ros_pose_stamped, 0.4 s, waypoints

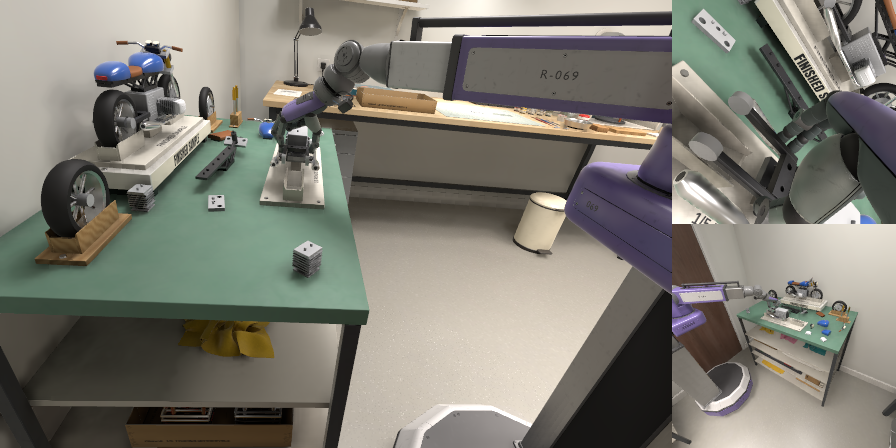R 577 -436 955, -1 -27 -96, 100 -2 -1, 54, tips 14 11 123, 23 80 123, 6 81 123, -8 29 64, -17 31 56. Base. Camera 566 376 1201, -11 -87 -48, -99 7 11
pose: {position: {x: 0.5774, y: -0.4358, z: 0.9550}, orientation: {x: 0.706, y: 0.694, z: -0.100, w: 0.094}}
gripper: {position: 0.0540}
thumb: {thumb_x: 0.0145, thumb_y: 0.0115, thumb_z: 0.1226}
index: {index_x: 0.0235, index_y: 0.0804, index_z: 0.1230}
middle: {middle_x: 0.0059, middle_y: 0.0806, middle_z: 0.1232}
ring: {ring_x: -0.0081, ring_y: 0.0286, ring_z: 0.0643}
little: {little_x: -0.0167, little_y: 0.0308, little_z: 0.0563}
base: {forward: 0.0000, left: 0.0000, turn_left: 0.000}

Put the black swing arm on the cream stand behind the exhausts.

pose: {position: {x: 0.5777, y: -0.4370, z: 0.9477}, orientation: {x: 0.704, y: 0.697, z: -0.100, w: 0.095}}
gripper: {position: 0.0398}
thumb: {thumb_x: 0.0162, thumb_y: 0.0434, thumb_z: 0.1146}
index: {index_x: 0.0226, index_y: 0.0620, index_z: 0.1210}
middle: {middle_x: 0.0055, middle_y: 0.0633, middle_z: 0.1192}
ring: {ring_x: -0.0078, ring_y: 0.0282, ring_z: 0.0627}
little: {little_x: -0.0160, little_y: 0.0305, little_z: 0.0579}
